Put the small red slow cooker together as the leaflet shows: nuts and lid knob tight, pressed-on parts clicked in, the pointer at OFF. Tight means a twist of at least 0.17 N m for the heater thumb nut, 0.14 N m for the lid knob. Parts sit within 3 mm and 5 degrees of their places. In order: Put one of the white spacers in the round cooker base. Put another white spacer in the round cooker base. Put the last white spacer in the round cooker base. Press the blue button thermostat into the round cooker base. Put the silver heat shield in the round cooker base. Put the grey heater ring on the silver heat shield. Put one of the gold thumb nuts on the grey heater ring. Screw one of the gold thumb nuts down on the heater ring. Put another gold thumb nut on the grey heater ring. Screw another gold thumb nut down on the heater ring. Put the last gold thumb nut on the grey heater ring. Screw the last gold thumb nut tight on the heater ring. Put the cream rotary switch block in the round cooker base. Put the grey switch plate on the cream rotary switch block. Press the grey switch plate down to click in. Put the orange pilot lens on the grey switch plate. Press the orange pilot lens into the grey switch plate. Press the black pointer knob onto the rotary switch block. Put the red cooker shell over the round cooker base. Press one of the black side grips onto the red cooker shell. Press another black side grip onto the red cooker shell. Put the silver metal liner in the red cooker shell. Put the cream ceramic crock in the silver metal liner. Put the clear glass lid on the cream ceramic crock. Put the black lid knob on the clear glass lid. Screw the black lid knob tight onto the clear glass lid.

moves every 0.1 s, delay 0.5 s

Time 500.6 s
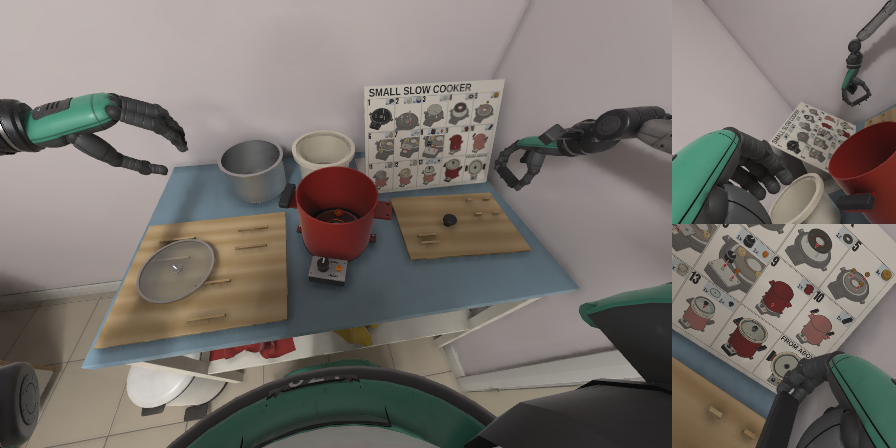C552 R614591366499600502493498600066t515507624i524588626m506588625r490542556l478542551e626533259 L434556328551581528428558462040t515481624i520426625m504426625r488425622l473423609e399584245 E491548

R452499482500504501500
R452499482499504500500
R452499483499503500500
R453499484500503500500
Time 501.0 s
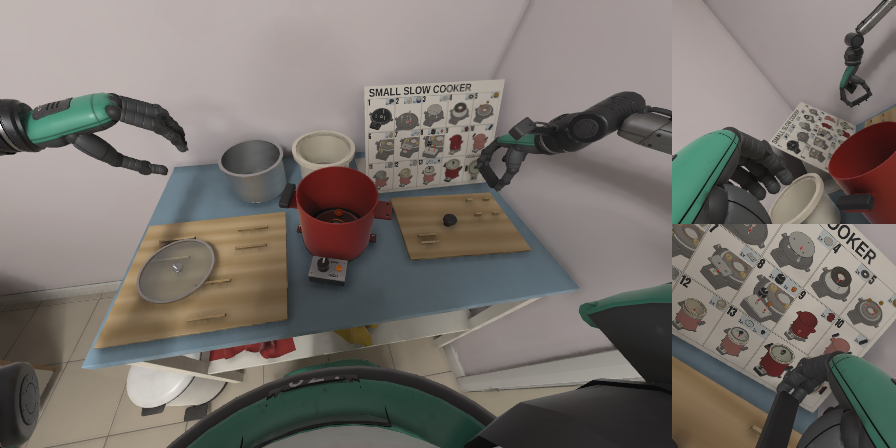C552 R594588360500600501499499600066t515507624i524588626m506588625r490542556l478542551e627531257 L434556328551581528428558462040t515481624i520426625m504426625r488425622l473423609e399584245 E491548

R453499484500504501500
R452499483499504501500
R452498483499504500500
R453498483500504500500e481522531
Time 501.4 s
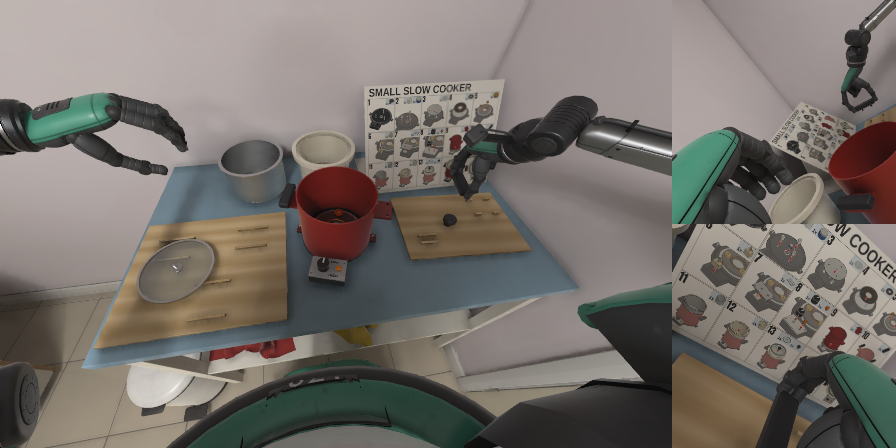C552 R573588352499600501505499600066t515507624i524588626m506588625r490542556l478542551e626534261 L434556328551581528428558462040t515481624i520426625m504426625r488425622l473423609e399584245 E491548

R455499484500503500500e476521532
R459499486500503500500e475521530
R468500488e478516524
R478499492500502500500
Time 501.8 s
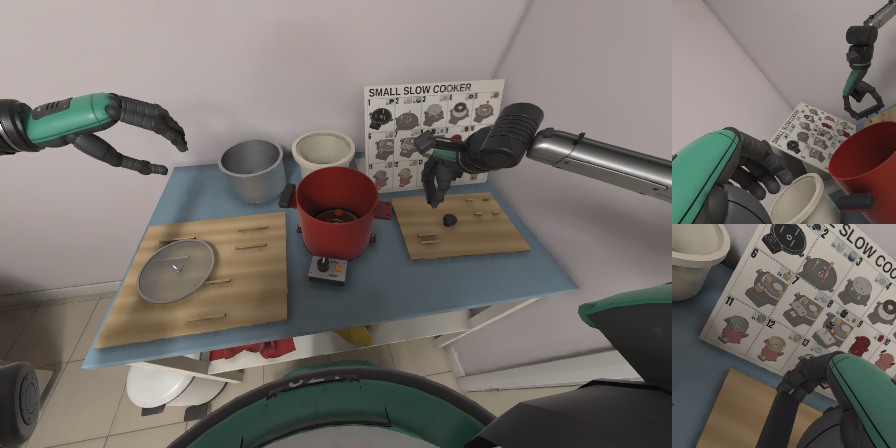C552 R552588345499600501511499599066t515507624i524588626m506588625r490542556l478542551e621543271 L434556328551581528428558462040t515481624i520426625m504426625r488425622l473423609e399584245 E491548

R489499496
R497500499499500500500
R500500500
hold
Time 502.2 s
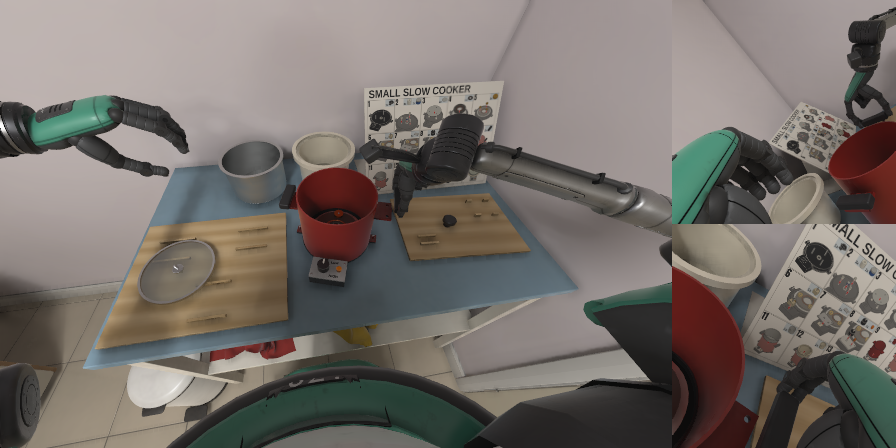C552 R535588339499600501515499599066t515507624i524588626m506588625r490542556l478542551e612552284 L434557328551581528428558462040t515481624i520426625m504426625r488425622l473423609e399584245 E491548

hold
R500502500501500500500
R500504500501500499500
R500505499
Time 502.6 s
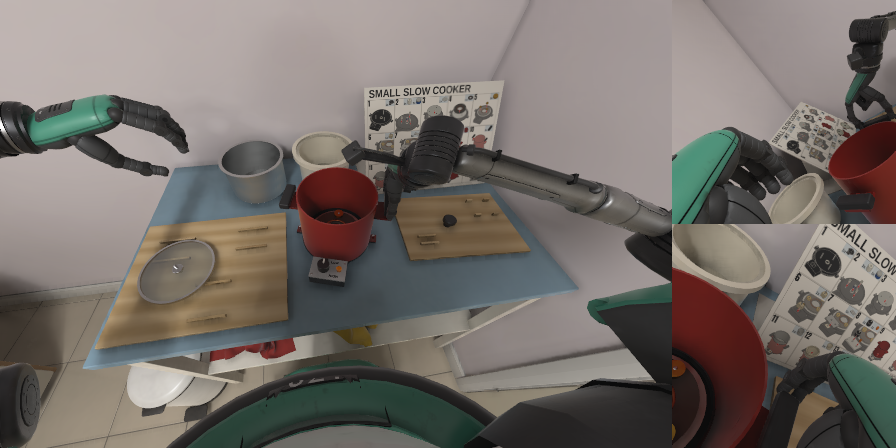C552 R532588338499600500516500599066t515507624i524588626m506588625r490542556l478542551e609553286 L434557328551581528428558462040t515481624i520426625m504426625r488425622l473423609e399584245 E491548

R501505500
R500506500501499500500
R500506500
R501506499
R501505500
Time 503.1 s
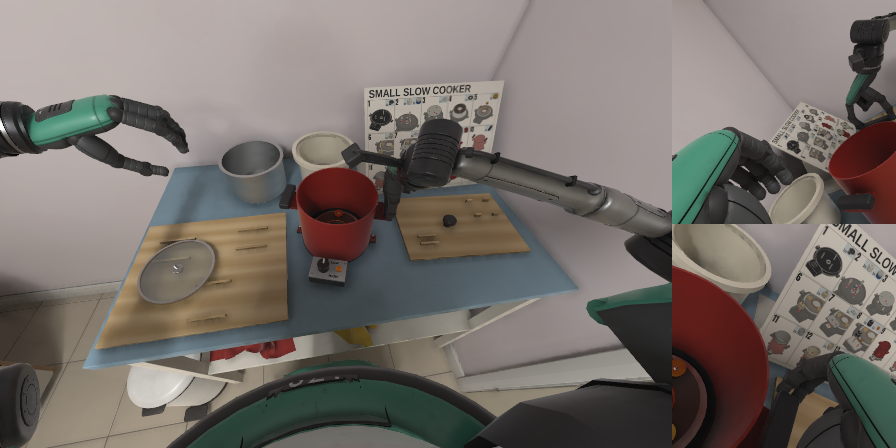C552 R532590338500600501516499599066t515507624i524588626m506588625r490542556l478542551e609554286 L434557328551581528428558462040t515481624i520426625m504426625r488425622l473423609e399584245 E491548

R500504500
hold
hold
R500500500
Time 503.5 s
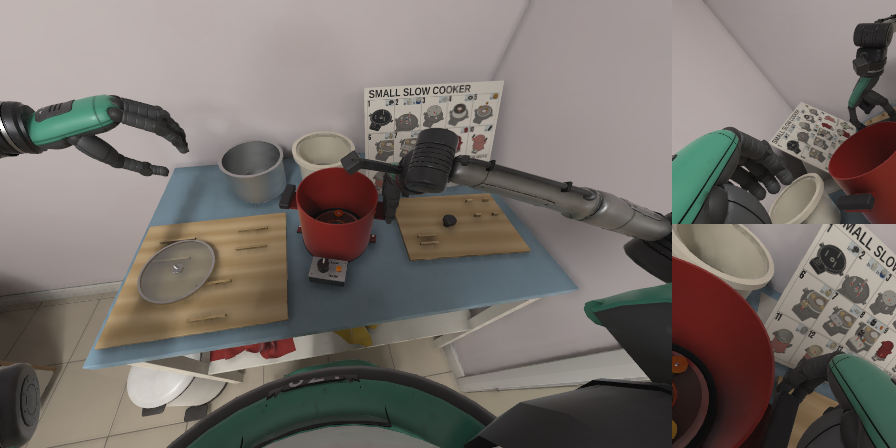C552 R532592338500600502515498599066t515507624i524588626m506588625r490542556l478542551e609555285 L434557328551581528428559462040t515481624i520426625m504426625r488425622l473423609e399584245 E491548

hold
hold
hold
hold
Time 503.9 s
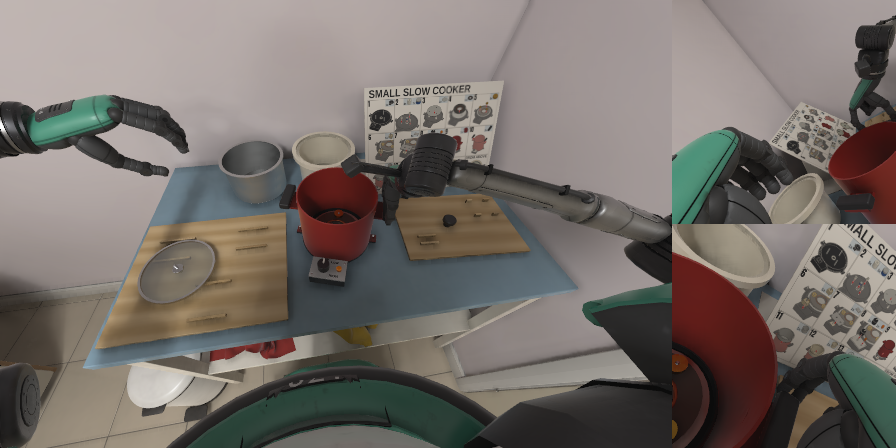C551 R532593338500600502515498599066t515507624i524588625m506588625r490542556l478542551e609555285 L434557328551581528428559462040t515481624i520426625m504426625r488425622l473423609e399584245 E491548

hold
R500501500
R500503500
R500506500
R501507500
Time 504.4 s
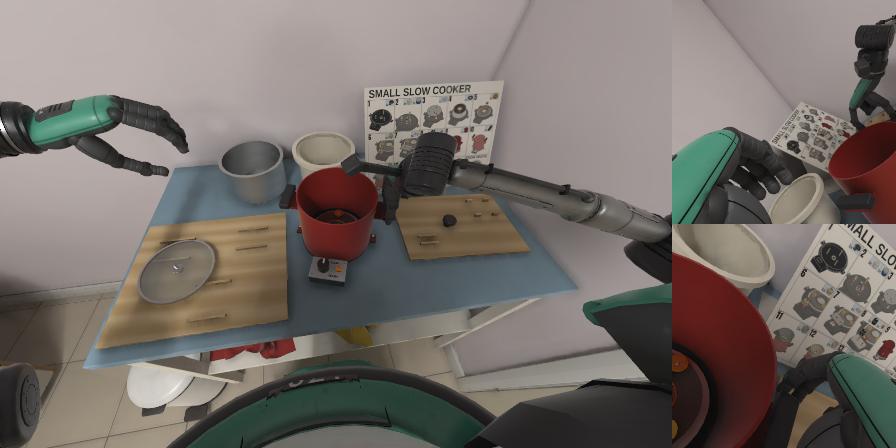C552 R532593338500600502515498599066t515507624i524588625m506588625r490542556l478542551e609555285 L434557328551581528428559462040t515481624i520426625m504426625r488425622l473423609e399584245 E491548

R501509499
R501511500
R500512500
hold
R500500501500500500500
R500500500499500500500
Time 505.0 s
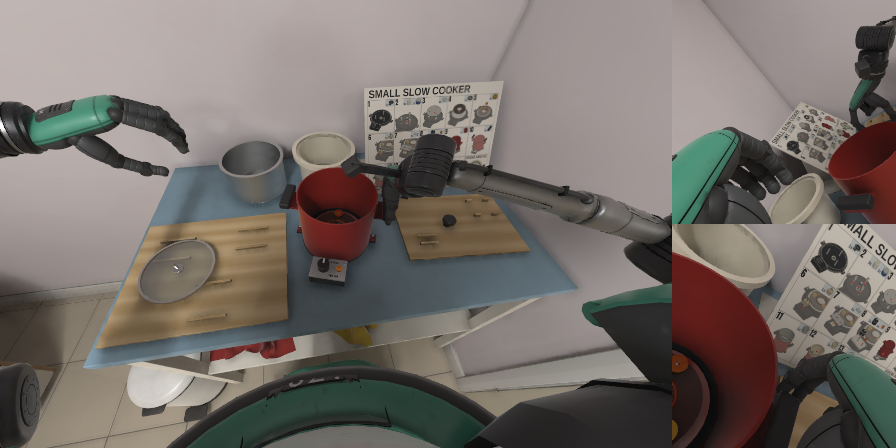C551 R532593339500600503515497599066t514507624i524588625m506588625r490542556l478542551e610555285 L434557328551581528428559462040t515481624i520426625m504426625r488425622l473423609e399584246 E491548

hold
hold
R501502500
hold
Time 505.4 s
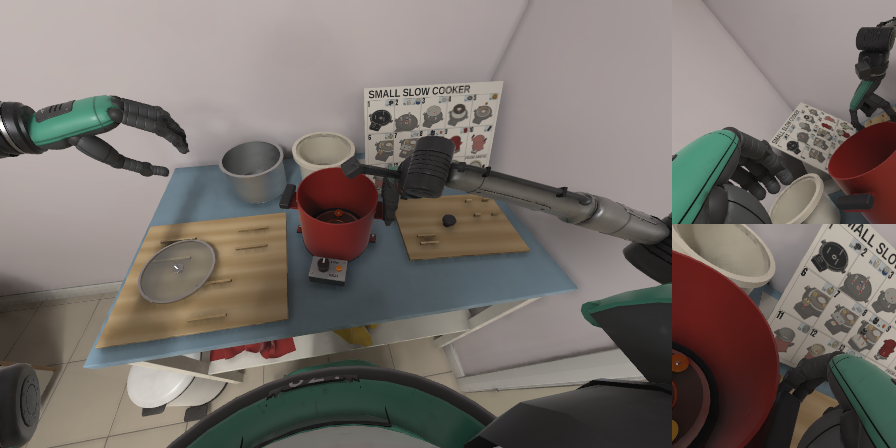C551 R532593339500600502515498599066t514507624i524588625m506588625r490542556l478542551e609555285 L434557328551581528428559462040t515481624i520426625m504426625r488425622l473423609e399584246 E491548

R500500500
hold
hold
hold
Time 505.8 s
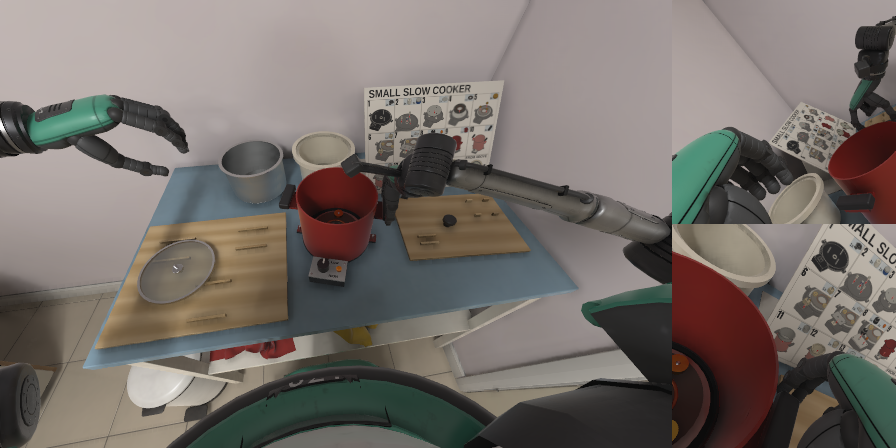C552 R532593338499600502515498599066t514507624i524588625m506588625r490542556l478542551e609555285 L434556328551581528428559462040t515481624i520426625m504426625r488425622l473423609e399584245 E491548

hold
Rt501519499i499491500m500491499r500501500 L500491502t500505500i501495500m500495500r500495500l500495500
R501501499t500502500i500499500m500499500r500500499 L499486506499499501500
Rt500499500i500501500m500501500r500499500 L496498518498498502500i500496500
R500500499500500499500t500499500i500501500m500501500r500499500 L493516530498497503500
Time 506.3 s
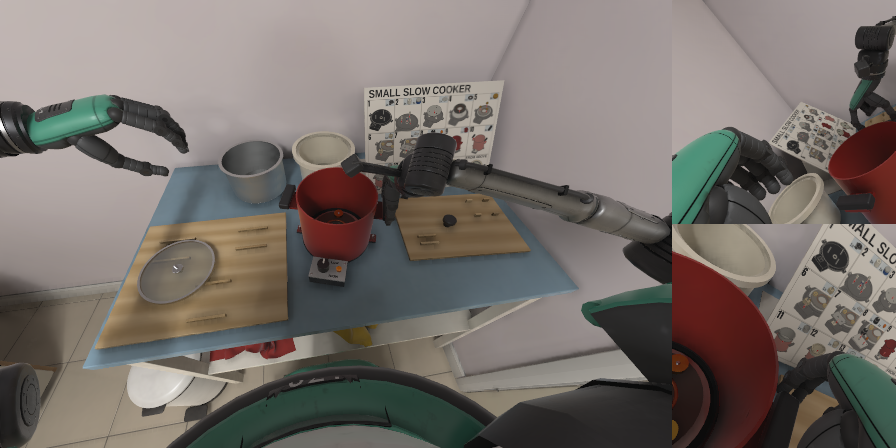C552 R532593338500600502515498599066t514507624i524588625m506588625r490542556l478542551e609555285 L434557328551581528428559462040t515481624i520426625m504426625r488425622l473423609e399584245 E491548

Rt500498500i500501500m500501500 L492525536498497504500
R500497500t500498500i500502500m500502500r500501500 L491527537497496505500
R501488502500499500500t500494500i500505500m500505500r500500503l500499501 L491527537497496505500
R501479504499496500500t500496500r500499503l501498505 L491527537498496505500
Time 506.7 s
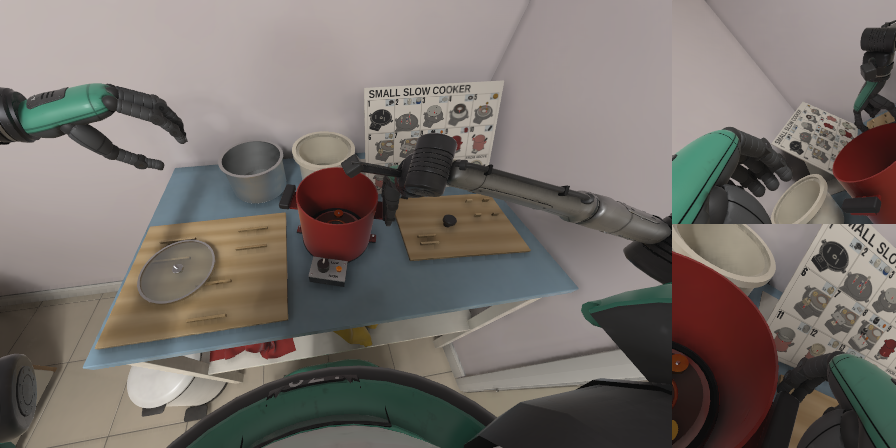C552 R532593338500600502515498599069t514505624i524589625m506590625r490542556l478542551e609555285 L433554332550582528428557460049t515485624i521421625m504421625r488420622l473418609e398581249 E491548

R502478509499490499500t501499500i500501500m500501500r500499507l500499504 L492527538498496505500
R503480513498484499500i500497500m500497500l501498504 L492527538498495505500
R507480510497477498500r500499503l501499504 L492528538498495505500
R510478504497473497500r500500502l501499504 L491528537498496506500
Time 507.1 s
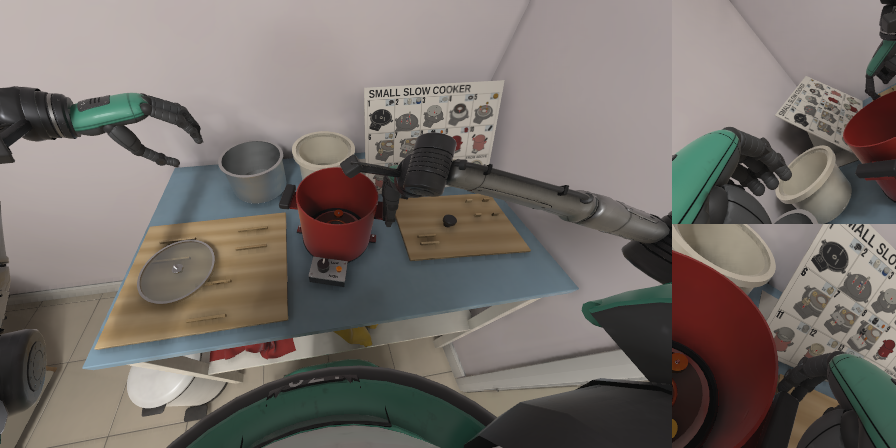C552 R532591338500600502515498599075t514502624i524592625m506593625r490542557l478541551e609555285 L429566347543586526427550454050t515486624i521421625m504421625r488420622l473418609e400578256 E491548

R512476501497471498500t500501500r500500502 L492525535498496505500
R512476500497470498500r500500502 L493522532498496504500
R512476500497469497500 L494518525499497504500
R512475500496469497500r500500501 L496512517499498503500
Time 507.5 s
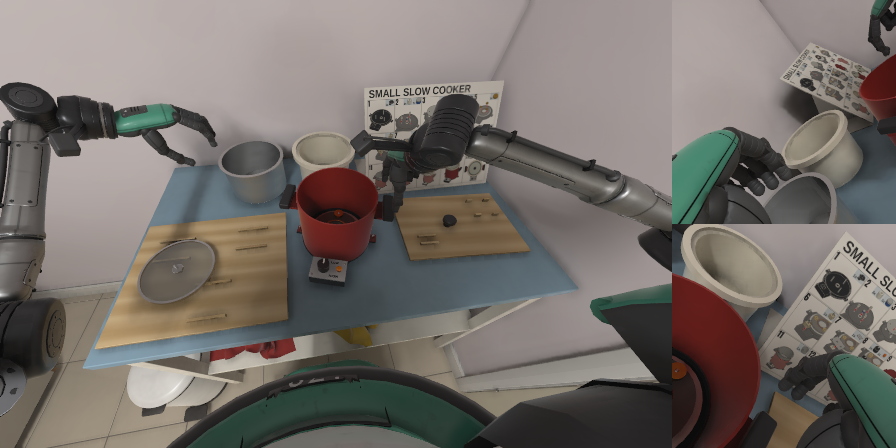C552 R534582342503600499492501600076t515501624i524592625m506592625r490540563l479539557e612550284 L425578364536590524426543448050t515486624i521421625m504421625r488420622l473418609e403573266 E491548

R512475499496470498500 L498506508
R513476499496470498500
R513476498496469497500 L500500500
R512475498496469497500 L500500500
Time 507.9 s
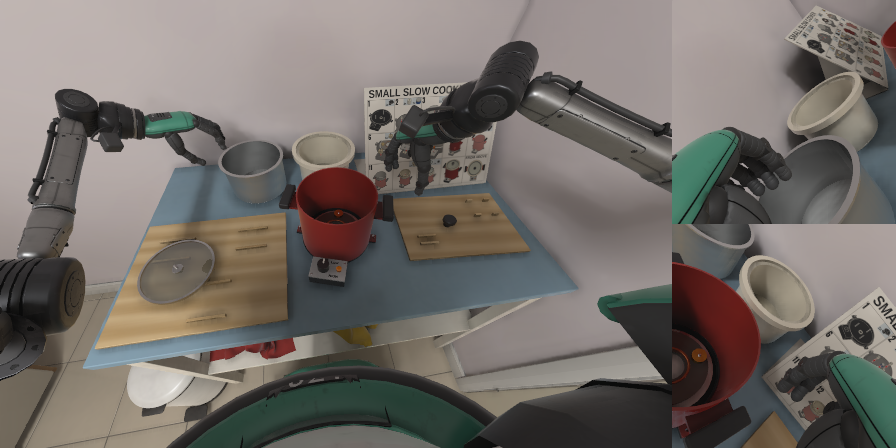C552 R539572342508600497449507586075t515502624i524592625m506592625r490540565l479539559e617543279 L421588377529593522426537443050t515486624i521421625m504421625r488420622l473418609e408566276 E491548

R511477498497471497500
R511479498497474497500
R510483498497478497500e491494513
R507486498498482498500
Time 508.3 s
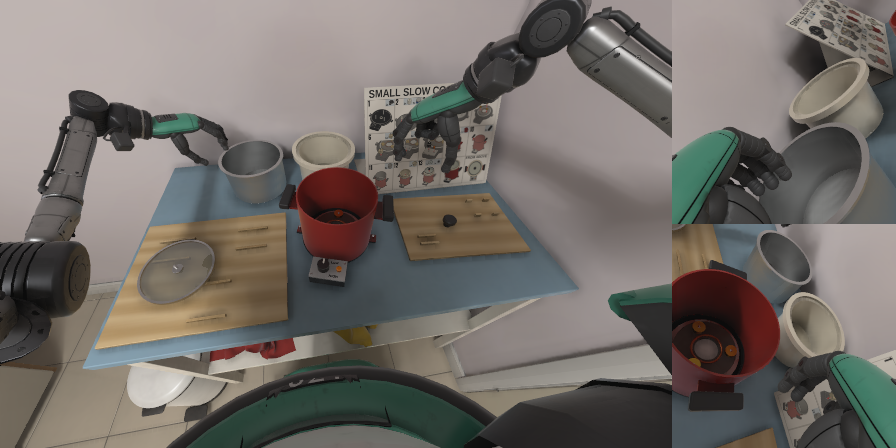C552 R545561342513599496417513554075t515502624i524592625m506592625r490540566l479539559e617541280 L421589379528593522426536442050t515486624i521421625m504421625r488420622l473418609e409564278 E491548

R505490498498487499500
R504493499499492499500
R502497500499496499500
hold
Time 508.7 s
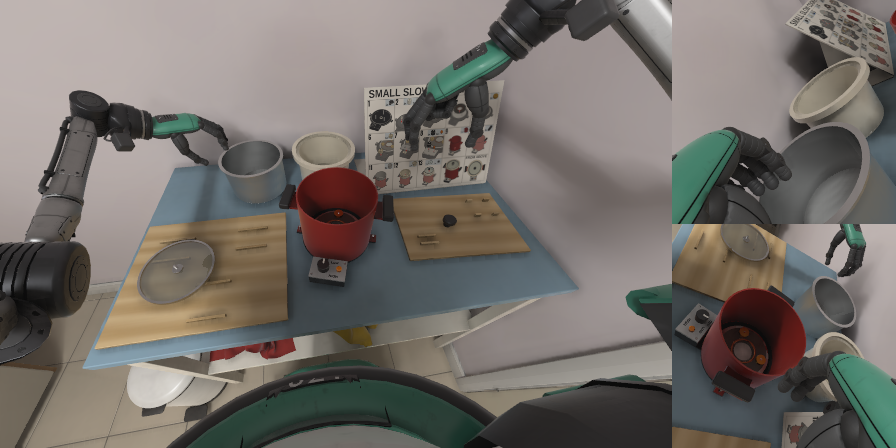C552 R550552341518598499403518518075t515502624i524592625m506592625r490540566l479539559e613540286 L421589379528593522427536442050t515486624i521421625m504421625r488420622l473418609e409564278 E491548

hold
hold
L501508500t500497500i500501500m500501500r500502500l500502500
L501517500t501491500i500504500m500502500
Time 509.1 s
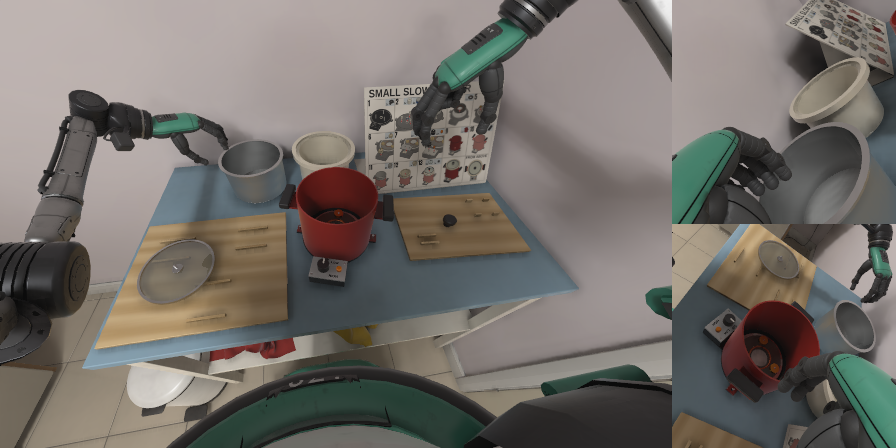C552 R551549340520598500402520504075t515502624i524592625m506592625r490540566l479539559e611539288 L421589379528593522427536442050t515486624i521421625m504421625r488420622l473418609e409564278 E491548

L501523500t500497500i500501500m500501500
L501525500t501491500i500505500m500503500
L500525500t500503500i500499500m501500500
L500523500
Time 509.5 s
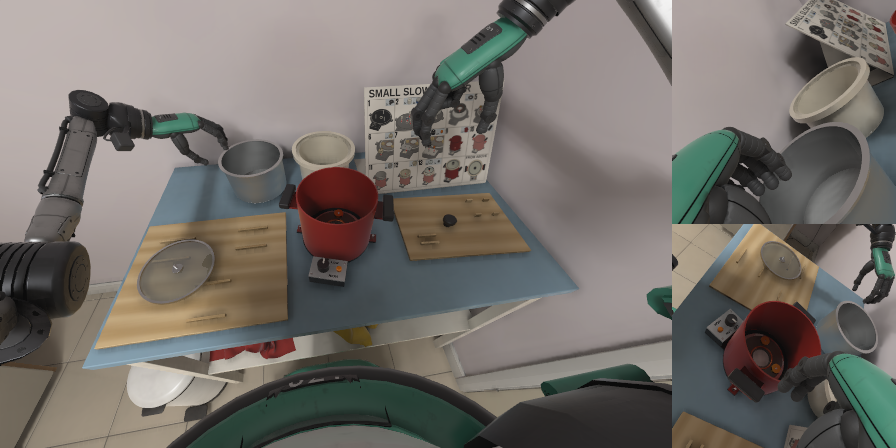C552 R551549340520598499402520504075t515502624i524592625m506592625r490540566l479539559e611539288 L421591379528593522427536442049t515485624i521421625m504421625r488421622l473419609e410564278 E491548

L500519500m500499500
L500515500
L500508500
hold
